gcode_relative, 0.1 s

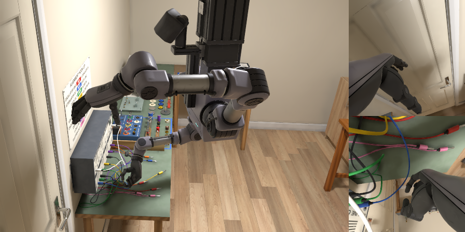R 391 -168 938, 75 66 -7, -35 30 -89, 7, tips 16 31 108, 22 61 109, 5 44 75, -11 40 66, -27 38 60. L 503 367 1621, 13 -18 -98, -98 15 -16, 96, tips 15 12 123, 26 -105 124, 5 -106 125, -16 -106 122, -40 -102 103. Base. Camera 510 1280 2103, -23 -86 -47, -97 23 4

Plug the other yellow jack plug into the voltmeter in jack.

T1 G91 G1 X-24.7 Y-3.5 Z5.8 A-2.0 B-2.6 C3.4 S7.0
